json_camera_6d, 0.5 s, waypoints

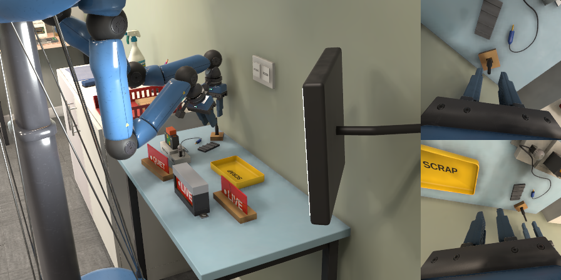R -3 -66 1859, 34 63 70, -80 -19 56, 25. L 20 -113 2122, 5 92 39, -84 -17 52, 33. Base. Camera 824, -5 -92 -38
{"right": {"position": [-0.003, -0.066, 1.859], "rotation": [-0.486, 0.752, -0.445, -0.805, -0.186, 0.564], "gripper": 0.025}, "left": {"position": [0.020, -0.113, 2.122], "rotation": [-0.543, 0.351, -0.763, -0.838, -0.171, 0.518], "gripper": 0.033}, "base": [0.000, 0.000, 0.000]}

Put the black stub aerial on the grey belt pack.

{"right": {"position": [-0.003, -0.066, 1.859], "rotation": [-0.486, 0.753, -0.445, -0.805, -0.186, 0.564], "gripper": 0.025}, "left": {"position": [0.024, -0.110, 2.120], "rotation": [-0.567, 0.343, -0.749, -0.822, -0.180, 0.540], "gripper": 0.033}, "base": [0.000, 0.000, 0.000]}
